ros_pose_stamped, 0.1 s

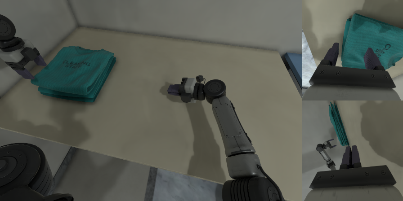R 530 286 60, -37 85 -38, 15 -34 -93, 4. L 133 684 141, 0 -1 -100, 76 65 0, 70. Base. Head 49 54. Camera 208 55 518, 38 44 -81, 75 -66 0
right_pose: {position: {x: 0.5295, y: 0.2858, z: 0.0602}, orientation: {x: -0.812, y: -0.169, z: 0.113, w: 0.547}}
right_gripper: {position: 0.0037}
left_pose: {position: {x: 0.1332, y: 0.6842, z: 0.1412}, orientation: {x: 0.419, y: 0.908, z: -0.003, w: 0.003}}
left_gripper: {position: 0.0696}
base: {forward: 0.0000, left: 0.0000, turn_left: 0.000}
head: {pan: 0.852, tilt: 0.950}

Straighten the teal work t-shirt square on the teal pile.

right_pose: {position: {x: 0.5296, y: 0.2858, z: 0.0602}, orientation: {x: -0.812, y: -0.169, z: 0.113, w: 0.547}}
right_gripper: {position: 0.0068}
left_pose: {position: {x: 0.1317, y: 0.6855, z: 0.1392}, orientation: {x: 0.419, y: 0.908, z: -0.003, w: 0.003}}
left_gripper: {position: 0.0646}
